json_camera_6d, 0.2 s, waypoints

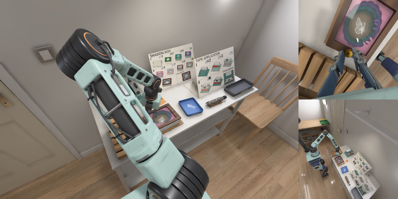R 11 110 834, 0 69 72, 95 22 -21, 24. Base. Head -29 46. Camera 767, 0 -70 -72
{"arm": {"position": [0.011, 0.110, 0.834], "rotation": [0.307, -0.688, 0.658, 0.952, 0.222, -0.211], "gripper": 0.024}, "base": [0.000, 0.000, 0.000], "head": [-0.500, 0.799]}

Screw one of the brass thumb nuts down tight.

{"arm": {"position": [0.008, 0.111, 0.832], "rotation": [0.708, -0.505, 0.494, 0.706, 0.510, -0.491], "gripper": 0.012}, "base": [0.000, 0.000, 0.000], "head": [-0.500, 0.799]}
